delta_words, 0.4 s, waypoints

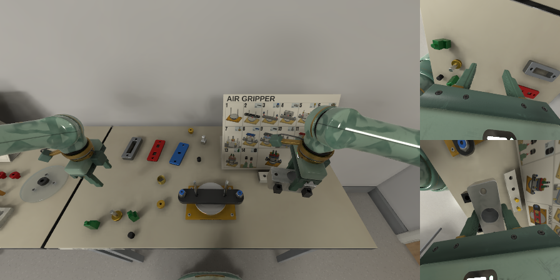R 238 432 239, 0 100 1, 14 -1 99, 48. L -361 491 286, 0 100 1, 0 -1 100, 59. Base. Head 0 48. Camera 593, 0 74 67, 100 0 0

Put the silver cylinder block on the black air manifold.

R left 138 up 66 near 4 ccw 5 close 10 L right 0 tipaway 0 B500500500
